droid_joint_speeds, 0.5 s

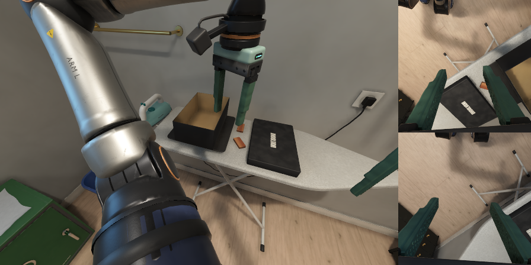R joints 123 5 -85 84 -57 100 -97, 346 36 1193, 0 0 -100, 0 100 0, 80. L joints 18 133 16 120 -38 96 -133, 257 312 1217, 2 3 -100, -26 97 2, 56. Torso joints 372. Camera 76 77 1401, 32 69 -64, 91 -42 0

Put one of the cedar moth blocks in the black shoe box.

[0.00, 0.00, 0.00, 0.01, 0.00, 0.00, 0.00, 0.00, -0.40, -0.06, -0.23, -0.09, -0.46, -0.40, 0.53, 0.30, 0.001]
